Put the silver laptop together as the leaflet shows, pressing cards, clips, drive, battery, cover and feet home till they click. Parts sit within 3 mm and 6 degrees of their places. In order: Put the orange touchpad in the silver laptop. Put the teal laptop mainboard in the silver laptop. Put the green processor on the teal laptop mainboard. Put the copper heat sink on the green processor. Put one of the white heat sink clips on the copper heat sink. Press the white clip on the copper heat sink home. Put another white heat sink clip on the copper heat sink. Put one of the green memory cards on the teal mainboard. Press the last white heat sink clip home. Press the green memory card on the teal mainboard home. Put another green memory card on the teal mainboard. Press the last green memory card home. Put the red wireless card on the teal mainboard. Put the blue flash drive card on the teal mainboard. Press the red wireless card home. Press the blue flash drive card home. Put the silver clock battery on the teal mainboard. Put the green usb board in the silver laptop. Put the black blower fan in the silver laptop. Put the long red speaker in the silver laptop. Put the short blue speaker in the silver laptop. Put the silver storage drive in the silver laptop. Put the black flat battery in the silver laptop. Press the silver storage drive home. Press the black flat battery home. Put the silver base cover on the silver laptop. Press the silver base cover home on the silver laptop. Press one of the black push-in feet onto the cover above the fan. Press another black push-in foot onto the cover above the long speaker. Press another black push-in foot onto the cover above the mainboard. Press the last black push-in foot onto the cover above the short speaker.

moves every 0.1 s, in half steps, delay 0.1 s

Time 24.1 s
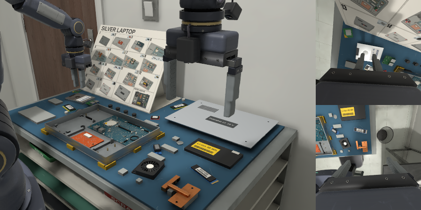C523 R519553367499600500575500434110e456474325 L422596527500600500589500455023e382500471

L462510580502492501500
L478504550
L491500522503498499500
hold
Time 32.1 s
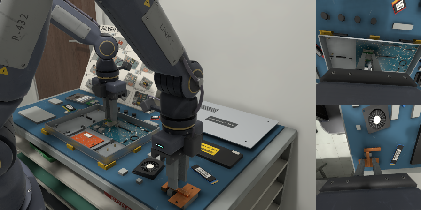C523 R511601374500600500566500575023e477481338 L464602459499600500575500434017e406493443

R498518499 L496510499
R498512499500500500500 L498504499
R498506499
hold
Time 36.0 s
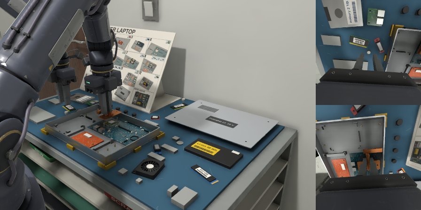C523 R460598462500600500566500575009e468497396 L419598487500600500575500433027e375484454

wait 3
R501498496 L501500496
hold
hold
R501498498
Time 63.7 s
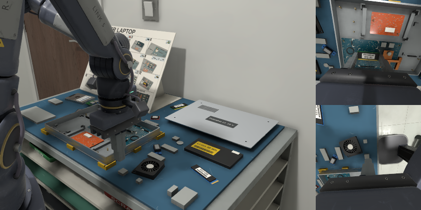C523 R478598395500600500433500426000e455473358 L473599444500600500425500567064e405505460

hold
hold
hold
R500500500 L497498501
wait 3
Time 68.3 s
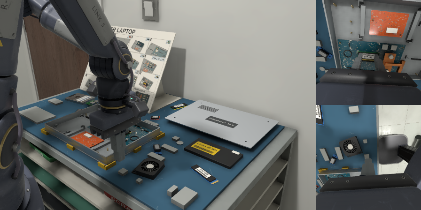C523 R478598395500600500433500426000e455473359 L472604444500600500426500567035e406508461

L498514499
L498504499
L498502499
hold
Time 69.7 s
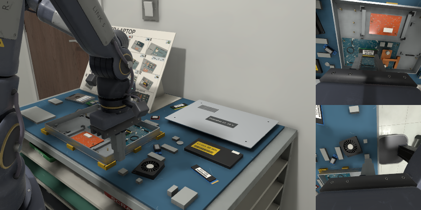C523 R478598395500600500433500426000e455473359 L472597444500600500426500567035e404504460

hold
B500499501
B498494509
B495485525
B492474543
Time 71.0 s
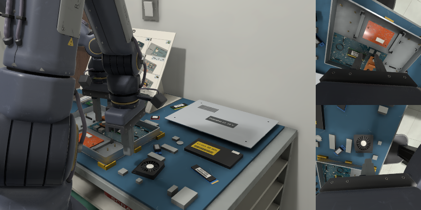C523 R483598401500600500461500408000e472473359 L462597446500600500408500540035e391504439

hold
hold
hold
hold
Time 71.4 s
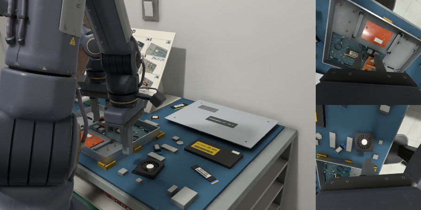C523 R483598401500600500462500407000e473473360 L460597446500600500407500538035e390504438

hold
hold
R504490514502488501540 L485496493
R514480536504472501540 L469492486
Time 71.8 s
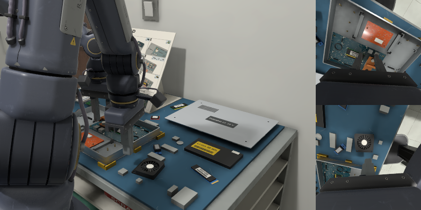C523 R483598401500600500463500407000e473473359 L460597446500600500407500538035e391504438

R526474571508448502540 L439490475
R536476599511428504540 L415492463
R543484616514414502540 L402500459
R548492622517408499540 L406506460
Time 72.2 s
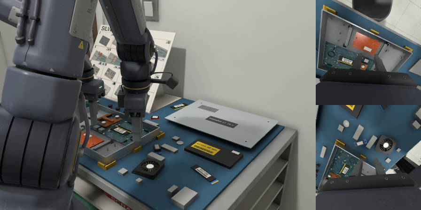C523 R489593418496600506503506400042e478475362 L447596440500600500407500538035e382498436

R547496624520408498530 L428508469
R547498626520408496500 L454508479500500500500
R547500624521408494500 L480506490
R547500624524408491500
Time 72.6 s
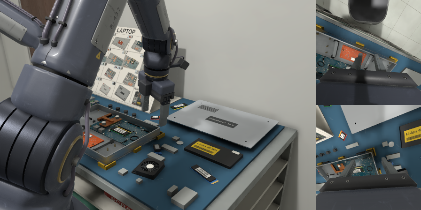C523 R498593440492599514557516419079e489484374 L434598435500600500407500538035e371492432

R547502624524408489500
R547508626525408487500
R547512626526410485500
R547514626528410484500
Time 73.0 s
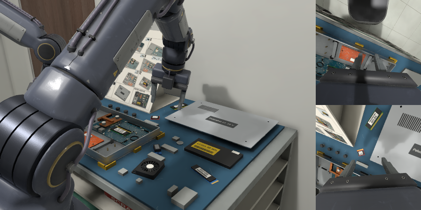C523 R510594469485596523596519481079e500499385 L434598435500600500407500538035e371492432

R541512611526422483500
R533510594524434484500
R527508582522444484500
R519508560516458488500
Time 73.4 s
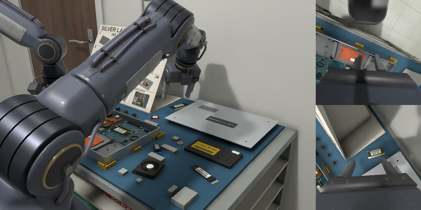C523 R518597491481593531593508536079e506521398 L434598435500600500407500538035e371492432

R511504537511472491500
R503500516
R499496504
hold
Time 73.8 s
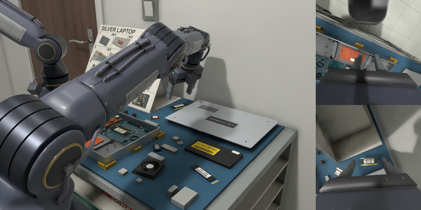C523 R521598498480592533586500551079e503535406 L434598435500600500407500538035e371492432

hold
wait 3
R497498497
hold
hold
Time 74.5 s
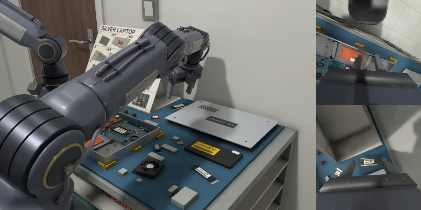C523 R521598498480592534586500551079e503535406 L434598435500600500407500538035e371492432

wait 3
R497508495
R499518496
R499526496
R499528497
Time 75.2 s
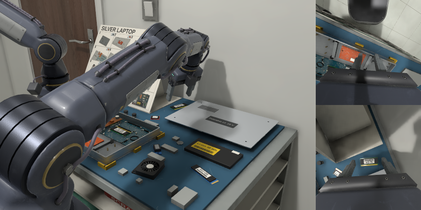C523 R521600498480592533586500551079e503535406 L434598435500600500407500538035e371492432

R499528497
R499526496
R499518496
R499510497
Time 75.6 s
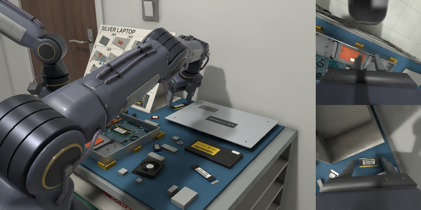C523 R521606498480592534586500551079e504538406 L434598435500600500407500538035e371492432

hold
hold
hold
R497498497500500500482
hold
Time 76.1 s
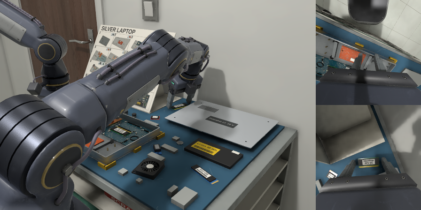C523 R521607498480592534586500551079e504539406 L434598435500600500407500538035e371492432

R499498497
hold
hold
hold
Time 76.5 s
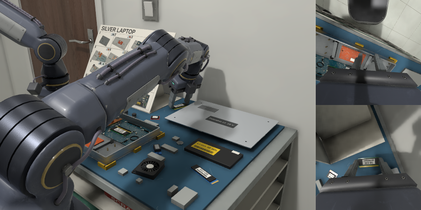C523 R521607498480592533586500551061e504539406 L434598435500600500407500538035e371492432

hold
hold
R499500497500500500518
hold
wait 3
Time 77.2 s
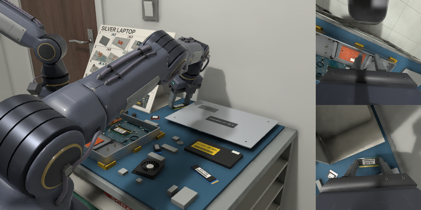C523 R521607498480592533586501551061e504539406 L434598435500600500407500538035e371492432

hold
hold
hold
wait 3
R496498501501502498500
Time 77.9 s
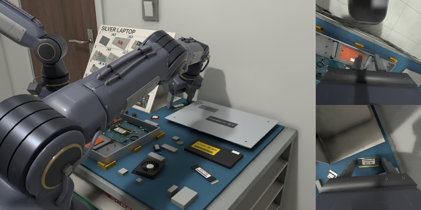C523 R521607498480592533586501551079e504539406 L434598435500600500407500538035e371492432

hold
R496498501
R498500499
hold
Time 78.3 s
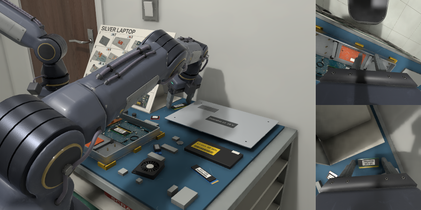C523 R521607498481592534587500550079e503539406 L434598435500600500407500538035e371492432

hold
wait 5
R499500497500500500483
hold
hold
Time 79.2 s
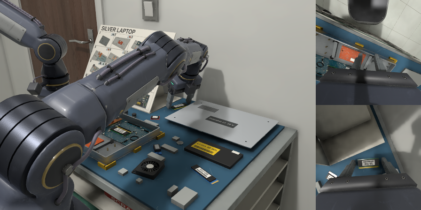C523 R521608498481592534587500550079e503540407 L434598435500600500407500538035e371492432

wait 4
R497498497500500500495
hold
hold
R499480497
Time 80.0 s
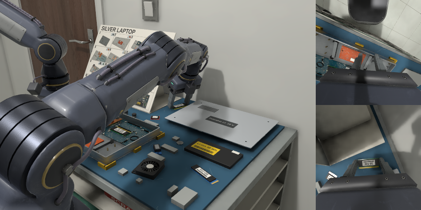C523 R521608498481592534587500550065e503540407 L434598435500600500407500538035e371492432

R497458497
R492434491500494500500
R481428479500482500500
R461446456500456500500
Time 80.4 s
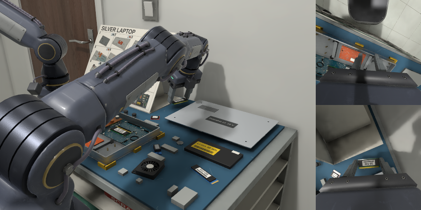C523 R520601498480592533586500551065e503536406 L434598435500600500407500538035e371492432

R441472433500430500500
R426492414500410500500
R420496406499402502500
R421500404497400501500
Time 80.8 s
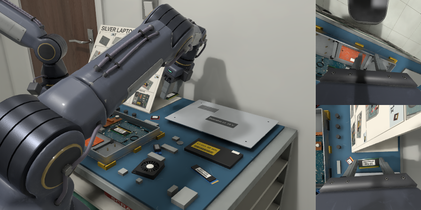C523 R512594489470592525563499578065e507524399 L434598435500600500407500538035e371492432

R421502404498398499500
R421508404500396500500
R423512405500398500500
R427518410499402502500
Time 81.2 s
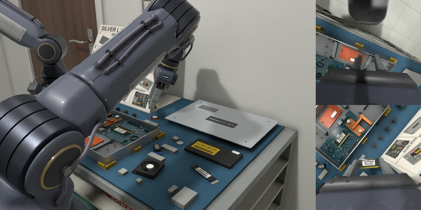C523 R494594468461592496488499599065e508518395 L434598435500600500407500538035e371492432

R431520420500408500500
R445518443500430500500
R462512467500456500500
R481506486500480500500
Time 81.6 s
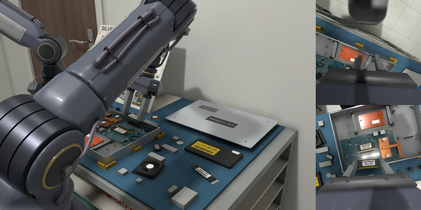C523 R481598453470592476435499576065e506515395 L434598435500600500407500538035e371492432

R493500496500492500500
hold
hold
R501498498500502500500
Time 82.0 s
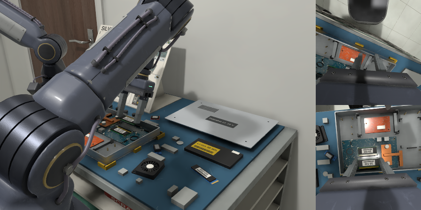C523 R478599451473592471425499566065e505515395 L434598435500600500407500538035e371492432

hold
hold
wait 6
R499508497
R499516496502502501500
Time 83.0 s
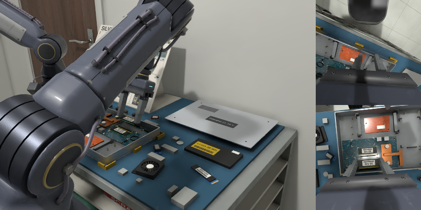C523 R478599451473592471426499567065e505515395 L434598435500600500407500538035e371492432

R499522496
R499520497
R499518497
R498512499
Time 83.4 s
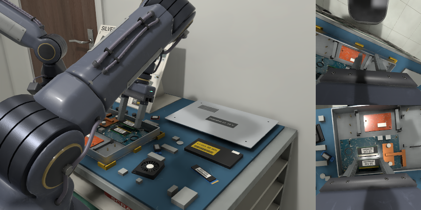C523 R478603450472592472426498567065e506516396 L434598435500600500407500538035e371492432

hold
hold
R499500497500500500510
R499498497500500500505
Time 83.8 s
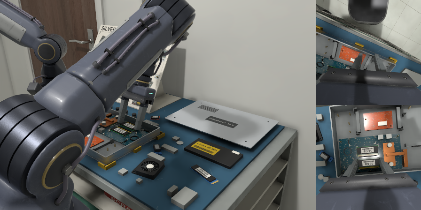C523 R478604450473592472426499567065e506517396 L434598435500600500407500538035e371492432

hold
R498496499 L499498497
R498492499
R498490499506500495500
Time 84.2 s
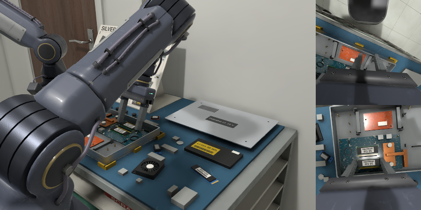C523 R478604450473592472426499567070e506517396 L434598435500600500407500538035e371492432

R501494503530500472500
R506498506555500446466e468406454
R503494503548498454500
hold
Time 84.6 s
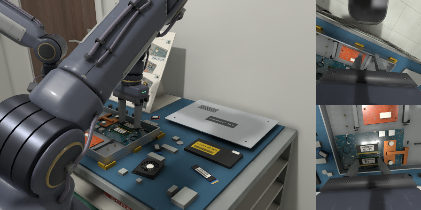C523 R479603451492599490426500567056e503506391 L434598435500600500407500538035e371492432

R501500503505500497500
hold
R499504497
R499508497
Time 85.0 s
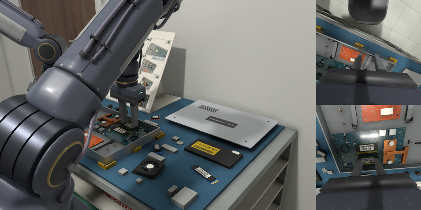C523 R479603452500600500426500567036e501502389 L434598435500600500407500538035e371492432

R499508497
hold
hold
R499508497
R499516497
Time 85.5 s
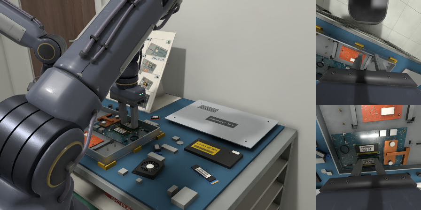C523 R479604451500600500426500567036e501503389 L434598435500600500407500538035e371492432

R499522497
R499526497
hold
R499524497
